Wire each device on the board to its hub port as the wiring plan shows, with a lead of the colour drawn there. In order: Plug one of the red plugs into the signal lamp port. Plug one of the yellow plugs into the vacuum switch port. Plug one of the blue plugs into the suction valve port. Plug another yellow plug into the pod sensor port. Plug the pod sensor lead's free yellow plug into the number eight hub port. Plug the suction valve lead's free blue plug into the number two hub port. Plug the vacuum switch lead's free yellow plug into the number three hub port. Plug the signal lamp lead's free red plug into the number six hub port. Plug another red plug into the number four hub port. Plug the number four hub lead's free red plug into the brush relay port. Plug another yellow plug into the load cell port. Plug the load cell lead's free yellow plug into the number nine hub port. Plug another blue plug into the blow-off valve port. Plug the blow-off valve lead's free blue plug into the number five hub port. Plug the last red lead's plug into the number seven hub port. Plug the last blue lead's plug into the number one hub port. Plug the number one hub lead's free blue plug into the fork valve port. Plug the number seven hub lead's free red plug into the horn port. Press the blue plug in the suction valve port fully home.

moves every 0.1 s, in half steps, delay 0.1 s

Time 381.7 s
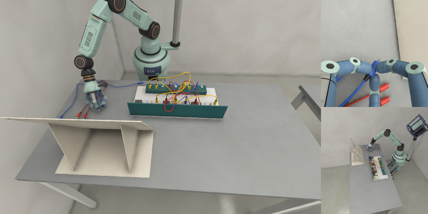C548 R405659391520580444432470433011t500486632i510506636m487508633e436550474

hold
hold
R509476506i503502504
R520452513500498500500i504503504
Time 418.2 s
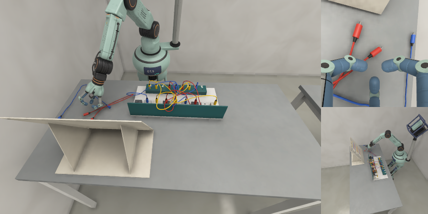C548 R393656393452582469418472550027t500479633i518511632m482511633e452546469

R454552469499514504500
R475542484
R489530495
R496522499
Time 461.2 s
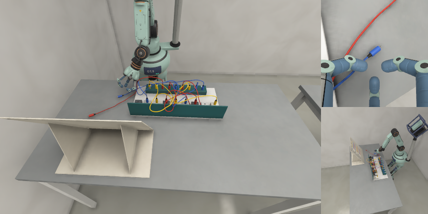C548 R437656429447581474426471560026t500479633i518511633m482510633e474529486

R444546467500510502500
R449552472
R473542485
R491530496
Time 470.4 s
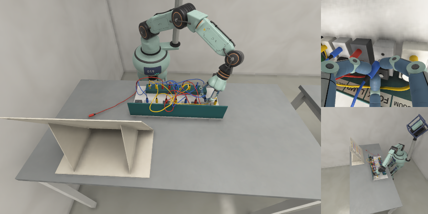C548 R557651396463591484574518435016t500486632i516509642m488508632e526568468

R492512498496504481500
R494514499499504487500
R498512500
R502512500
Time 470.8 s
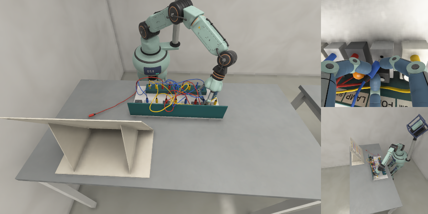C548 R556655396473595483574509433016t500486632i516509642m488508632e521563468

R504510501
R510504502500498498500
R515500506501498496500
R517500506501500494500
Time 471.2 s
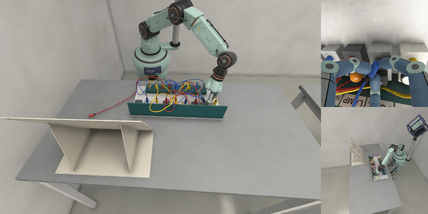C548 R557655396474595483574508434016t500485632i516509642m488508632e522564468

R513502505503500495500
R508502502504500493500
R504502501504500493500
hold
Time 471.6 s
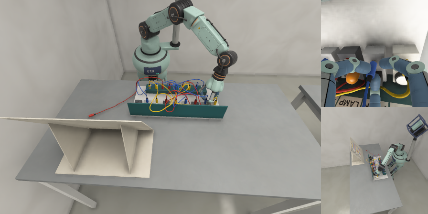C548 R560655397478596485574506434016t500485632i516509642m488508632e522563468

hold
hold
R500502500499500498500
R498504500
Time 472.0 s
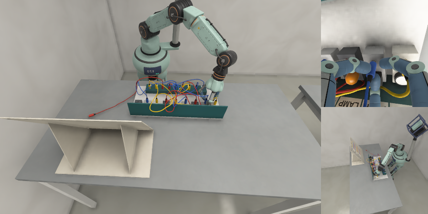C548 R560655397479597485575506434016t500485632i516509642m488508632e521563468

R499506498
R500510498
R502512500
R500510500
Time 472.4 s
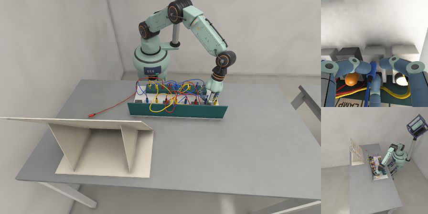C548 R560657397480597485575505434015t500485632i516509642m489508631e521563468

hold
R500506498
hold
hold
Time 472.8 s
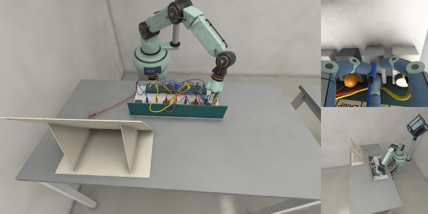C548 R560657397480597485575505434015t500485632i516509642m489508631e521563468

R500502500t500496501i500500490m495502501
R500498500502500499500t500495501i501501490m493502501
R499490498505500497500t500494502m493503502
R497480497508500494500t500497501m496502501
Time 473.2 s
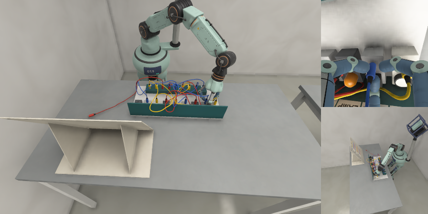C548 R560656397481597486575505434020t500481632i515509633m484509632e521563468

R496472499510502492500t500501500m498501501
R498472500510502494500t500501499m501500500
R500484500507500496500
hold
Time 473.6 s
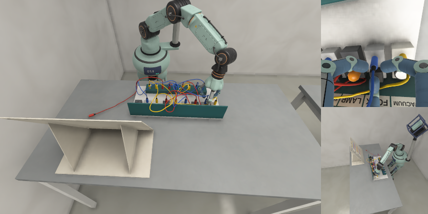C548 R560651397486599493575506434023t500481632i517510632m482510633e518562467

R498500500
hold
hold
hold
R500500500502500499500t500504500i496498500m504497500
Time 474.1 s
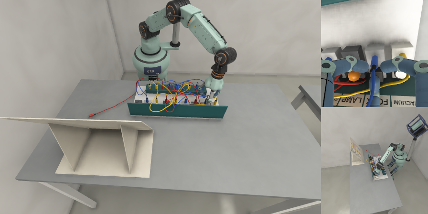C548 R559651397486599493575506434023t500481632i517510632m483510633e518562467

R500500502505500495500
Rt500504500i496498500m504497500
R500500500t500504500i496498500m505498500
R500504500t500504500i496498500m505498500
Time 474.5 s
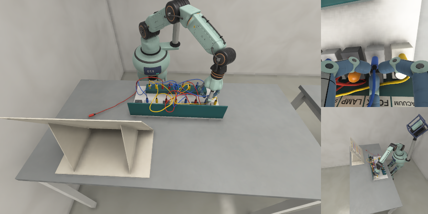C548 R559651398488599495575506434013t500486632i513507632m488507633e518562467

R499508498t500504500i496497500m505498500
R497512497t500504500i496497500m505497500
R495514497t500504500i496497500m505497500
R496514499t500499500i499500499m501499499
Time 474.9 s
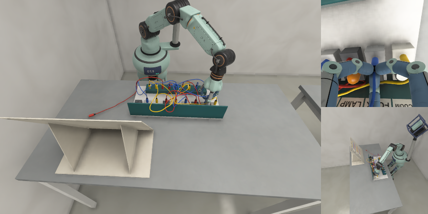C548 R559652397489599495575505434004t500490632i509505633m492504633e518562466

R498516500t500504498i494497497m506497496
R498518500t500507495i490494493m510494492
Rt500510494i487493491m513493490
R498514500
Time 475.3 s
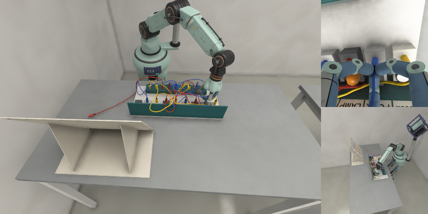C548 R559654397489599495575505434004t500490632i509505632m492504632e518563466

hold
hold
R500502500
R500496498t500502499i495497498m505497498
R500486498t500484509i512507508m487508508
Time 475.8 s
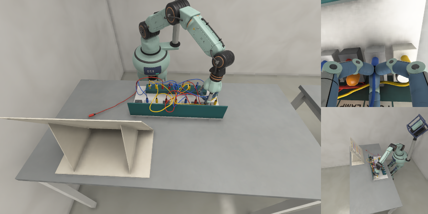C548 R559654397489599495575505434003t500490632i509505632m492504632e518563466

R502476500t500476510i525515510m473516510
R503458503t500472509i527516510m471517510
R504442501i518510504m481511504
R506428501i507504501m489506501
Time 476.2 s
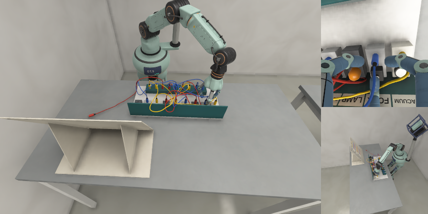C548 R559649397489599495575505434049t500468642i529517642m472516642e517561467

R505430503m496502500
R503454503m499500500
R500484500m501499500
hold
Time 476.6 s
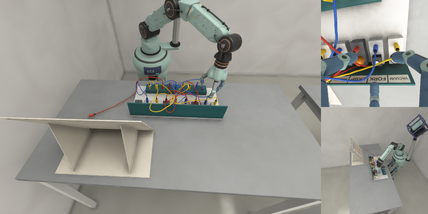C548 R560635398489599495575505434067t500459643i535520643m463521643e517558469

hold
hold
Rm501500500
R496488499498504500500t500505495i490494489m511494489
R492466500497510497500t500511490
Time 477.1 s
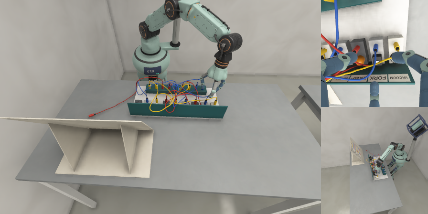C548 R560635397488599495575506434066t500459643i535520643m464521643e517558469

R477450501493522496500t500512490i491495491m509494491
R457446500487534495500i492496497m508495497
R438450500483544492500i495497500m505497500
R422456500482550490500t500502499i496498500m504498500
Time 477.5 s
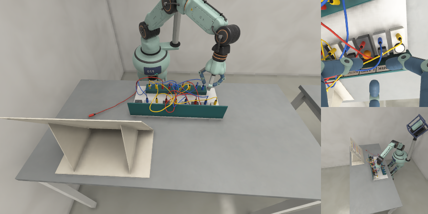C548 R553624397490599490560497420037t500473633i522513632m478513633e509546475

R412464498481552492500t500505500i497498500m503498500
R406472499481552492500t500500501i497498499m503498499
R404480498481552492500t500501498i493496496m508496496
R400486499481552492500t500503500i499500500m501500500
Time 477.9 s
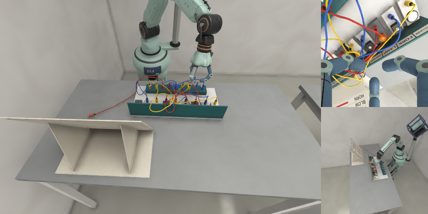C548 R534618397492597479524482405029t500475633i518511632m481510632e496534484

R398490499481552492500t500505498i496498498m504498498
R398494497481550492500t500503501i503502502m497502502
R396498498481550492500
R398500499483550494500
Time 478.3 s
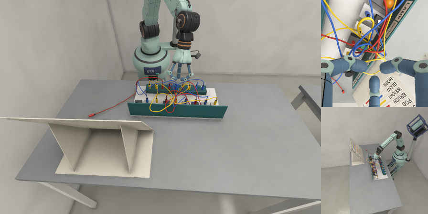C548 R514616396489595470489469405022t500479632i515509631m485509631e489528490

R396502498483550494500
R394506496481550492500
R394508498481550492500
R396510498483550492500
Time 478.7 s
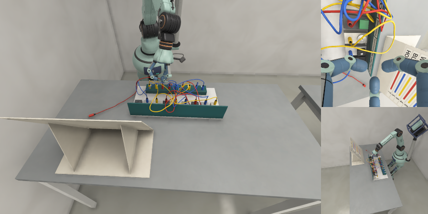C548 R491616395482591463454459421027t500479633i518511632m482511632e483525495

R396512497483550494500
R396516497481548494500
R394520496481548494500
R394522498483548494500
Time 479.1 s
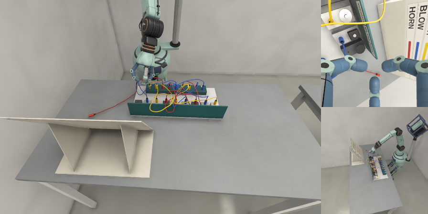C548 R469619394474588460427455449027t500479633i518511632m482511633e478524496

R398522497483548494500
R396526497481548494500
R399532495483548494500
R399536495483548492500
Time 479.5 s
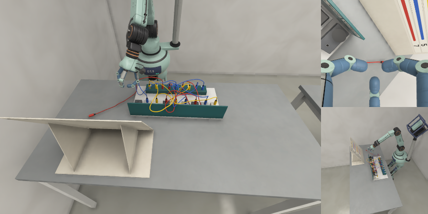C548 R446624394464584460412455484027t500479633i518511632m482511633e474525492

R402538496483546492500
R402542496483546494500
R405552494483546494500
R411560494483546494500
